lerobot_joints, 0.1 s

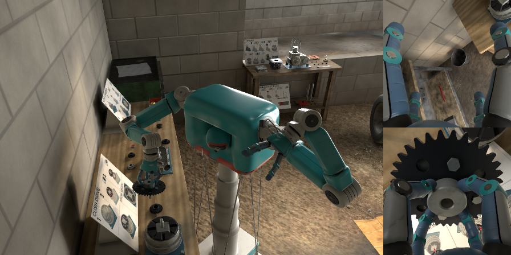R joints 59 37 -53 116 61 -101 101, 423 -119 220, 23 6 -97, 90 -39 19, 40, tips 0 -27 122, 26 0 122, 0 27 122, -27 0 122. L joints 24 76 45 133 -78 102 -71, 320 377 539, 73 -31 -61, -47 -87 -13, 126, tips 0 73 123, 73 0 123, 0 -73 123, -73 0 123. Torso joints 560. Base. Camera 991 792 1161, -58 -62 -52, -72 70 -3
{"right_j1.pos": 58.7, "right_j2.pos": 37.2, "right_j3.pos": -53.0, "right_j4.pos": 115.8, "right_j5.pos": 60.7, "right_j6.pos": -100.6, "right_j7.pos": 100.9, "right_grip.pos": 32, "right_thumb_x.pos": 0.0, "right_thumb_y.pos": -26.8, "right_thumb_z.pos": 122.0, "right_index_x.pos": 26.5, "right_index_y.pos": 0.0, "right_index_z.pos": 121.8, "right_middle_x.pos": 0.0, "right_middle_y.pos": 27.0, "right_middle_z.pos": 122.2, "right_ring_x.pos": -27.4, "right_ring_y.pos": 0.0, "right_ring_z.pos": 122.2, "left_j1.pos": 24.1, "left_j2.pos": 75.6, "left_j3.pos": 45.4, "left_j4.pos": 132.7, "left_j5.pos": -77.7, "left_j6.pos": 102.1, "left_j7.pos": -70.5, "left_grip.pos": 100, "left_thumb_x.pos": 0.0, "left_thumb_y.pos": 72.7, "left_thumb_z.pos": 123.1, "left_index_x.pos": 72.8, "left_index_y.pos": 0.0, "left_index_z.pos": 123.1, "left_middle_x.pos": 0.0, "left_middle_y.pos": -72.8, "left_middle_z.pos": 123.1, "left_ring_x.pos": -72.8, "left_ring_y.pos": 0.0, "left_ring_z.pos": 123.1, "t1.pos": 560.3, "forward.pos": 0.0, "left.pos": 0.0, "turn_left.pos": 0.0}

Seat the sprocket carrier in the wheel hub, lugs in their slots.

{"right_j1.pos": 65.9, "right_j2.pos": 28.5, "right_j3.pos": -55.0, "right_j4.pos": 103.0, "right_j5.pos": 64.3, "right_j6.pos": -101.2, "right_j7.pos": 101.1, "right_grip.pos": 20, "right_thumb_x.pos": 0.0, "right_thumb_y.pos": 4.4, "right_thumb_z.pos": 102.3, "right_index_x.pos": -14.5, "right_index_y.pos": 0.0, "right_index_z.pos": 91.8, "right_middle_x.pos": -2.0, "right_middle_y.pos": -15.9, "right_middle_z.pos": 89.2, "right_ring_x.pos": 16.3, "right_ring_y.pos": 0.0, "right_ring_z.pos": 89.4, "left_j1.pos": 24.1, "left_j2.pos": 75.5, "left_j3.pos": 45.6, "left_j4.pos": 132.7, "left_j5.pos": -77.6, "left_j6.pos": 102.2, "left_j7.pos": -70.5, "left_grip.pos": 100, "left_thumb_x.pos": 0.0, "left_thumb_y.pos": 72.7, "left_thumb_z.pos": 123.1, "left_index_x.pos": 72.8, "left_index_y.pos": 0.0, "left_index_z.pos": 123.1, "left_middle_x.pos": 0.0, "left_middle_y.pos": -72.8, "left_middle_z.pos": 123.1, "left_ring_x.pos": -72.8, "left_ring_y.pos": 0.0, "left_ring_z.pos": 123.1, "t1.pos": 560.2, "forward.pos": 0.3, "left.pos": 0.0, "turn_left.pos": 0.0}
